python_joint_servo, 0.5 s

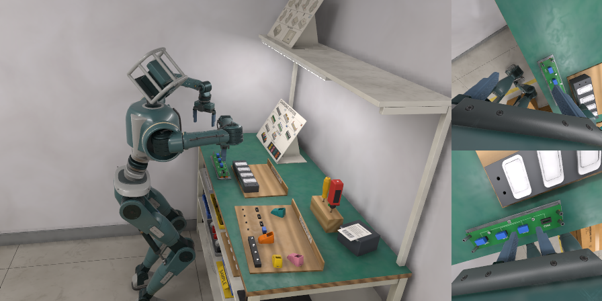R joints 97 7 -100 94 -84 80 -85, 402 44 89, 0 0 -100, -17 -99 0, 38. L joints 134 66 -117 127 -68 91 -76, 337 260 213, 0 0 -100, 72 -70 1, 110. Torso joints 340. Base. Camera -114 -1748 997, 26 87 -42, 96 -26 5
right.servo_j([1.686, 0.129, -1.754, 1.636, -1.464, 1.395, -1.485])
right.gripper.move(0.038)
left.servo_j([2.337, 1.145, -2.039, 2.222, -1.189, 1.581, -1.335])
left.gripper.move(0.110)
torso.move(0.340)
base.move(0.000, 0.000, 0.000)

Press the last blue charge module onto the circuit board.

right.servo_j([1.685, 0.128, -1.754, 1.634, -1.464, 1.395, -1.486])
left.servo_j([2.337, 1.146, -2.040, 2.221, -1.190, 1.581, -1.337])
base.move(0.002, 0.015, -0.061)
